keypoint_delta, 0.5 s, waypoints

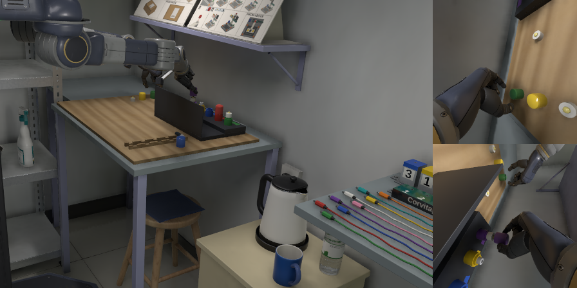R -64 410 1767, 62 71 34, -47 0 88, 13, tips 15 28 124, 15 67 125, 7 45 62, -10 42 56, -22 42 51. L -252 460 1993, 1 91 42, -100 0 2, 26, tips 15 -18 125, 15 -75 125, 6 -43 74, -10 -40 66, -21 -39 60. Base. Camera 1368, 3 34 94, 100 -8 0

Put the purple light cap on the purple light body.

R501513499492502514505501490t501512497i502490497m500499501r500499501l500500500 L501531501506501500497500499t500500500i500500500m499500500r500500500l500500500 B500500500
